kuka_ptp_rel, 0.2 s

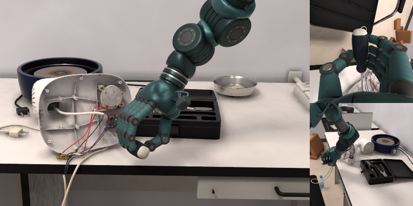R joints -29 43 107 -42 27 -61, 377 433 88, -35 49 -80, -24 77 58, 24, tips 0 -23 144, 35 19 146, 12 20 146, -12 18 146, -35 16 146. Camera -571 403 510, 94 -1 -33, 0 -100 2

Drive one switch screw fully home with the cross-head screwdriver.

PTP_REL {A1 -4.02, A2 -1.87, A3 -1.25, A4 7.41, A5 3.71, A6 1.47}
GRIP(9.2)
